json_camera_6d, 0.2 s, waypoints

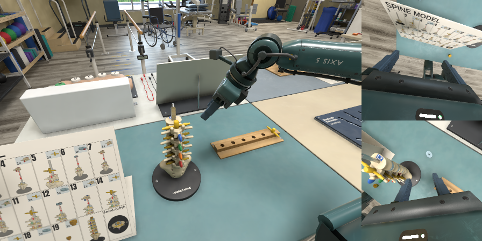R 84 -32 505, -45 55 70, 42 -56 71, 54. L -387 31 197, 0 79 62, 95 -19 25, 110. Base. Head -18 38. Camera 526, 0 -79 -62
{"right": {"position": [0.084, -0.032, 0.505], "rotation": [-0.787, -0.617, -0.018, 0.423, -0.561, 0.712], "gripper": 0.054}, "left": {"position": [-0.387, 0.031, 0.197], "rotation": [-0.311, -0.585, 0.749, 0.950, -0.191, 0.246], "gripper": 0.110}, "base": [0.000, 0.000, 0.000], "head": [-0.316, 0.663]}

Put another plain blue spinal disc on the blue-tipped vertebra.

{"right": {"position": [0.069, -0.024, 0.557], "rotation": [-0.746, -0.654, 0.128, 0.562, -0.516, 0.646], "gripper": 0.062}, "left": {"position": [-0.387, 0.031, 0.198], "rotation": [-0.311, -0.585, 0.749, 0.950, -0.191, 0.246], "gripper": 0.110}, "base": [0.000, 0.000, 0.000], "head": [-0.316, 0.663]}
